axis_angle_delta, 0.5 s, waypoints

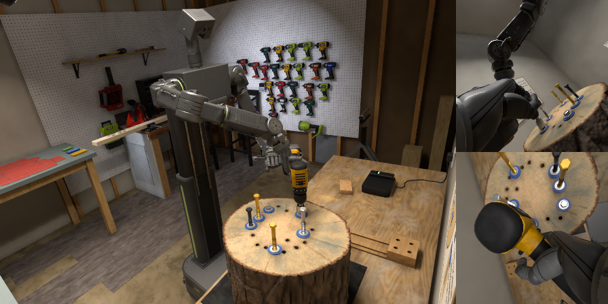R 650 -40 1093, 82 44 -38, -19 -41 -89, 4, tips 29 29 93, 20 55 85, 4 36 74, -8 29 69, -24 42 68. L 483 -36 1036, 55 -61 -57, -38 43 -82, 0, tips 29 -55 86, 17 -35 54, 5 -34 54, -8 -32 49, -18 -32 46. Base. Camera 1113 -817 1566, -69 61 -38, 70 71 -12

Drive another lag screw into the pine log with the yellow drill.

right position: -0.4 -0.1 0.3; rotation: -0.09 0.86 0.50 1.8; gripper: 0.0; thumb: -0.4 4.1 -2.1; index: -0.5 -1.7 -4.1; middle: 0.0 0.0 -3.2; ring: -0.1 0.5 -3.1; little: 0.5 -0.8 -3.0
left position: -0.1 0.1 0.0; rotation: -0.37 0.54 -0.76 0.4; thumb: 0.0 0.0 0.0; index: 0.0 0.0 0.0; middle: 0.0 0.0 0.0; ring: 0.0 0.0 0.0; little: 0.0 0.0 -0.1
base: 0.0 0.0 0.0
